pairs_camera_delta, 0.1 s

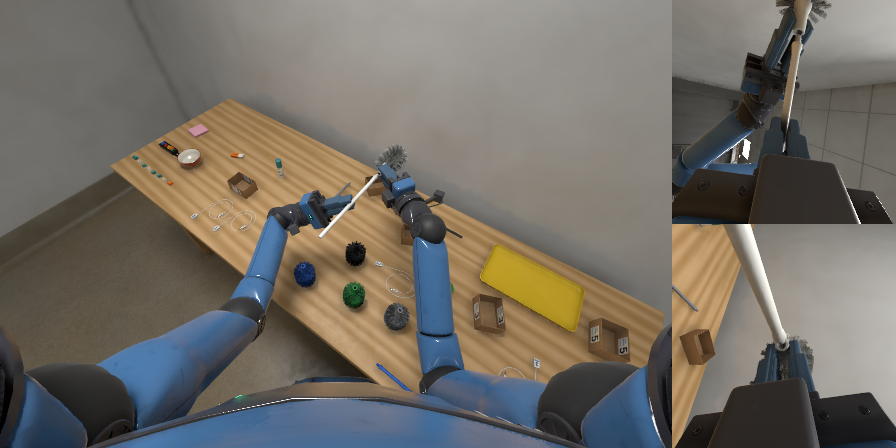R 134 -142 742, -31 -70 65, -16 -63 -76, 15. L 33 -56 697, 88 -19 -42, -42 -73 -54, 9. Base. Head 0 55. Camera 1716, 0 -57 -82

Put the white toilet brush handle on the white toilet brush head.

R: position x=+0 y=+0 z=+0 rotation rx=+0.1 ry=+0.0 rz=+0.0 grip=-15 | L: position x=+2 y=-3 z=+2 rotation rx=+0.0 ry=-0.1 rz=+0.0 grip=-9 | base forward=+0 left=+0 turn_left=+0.0 | head pan=-0.1 tilt=+0.0
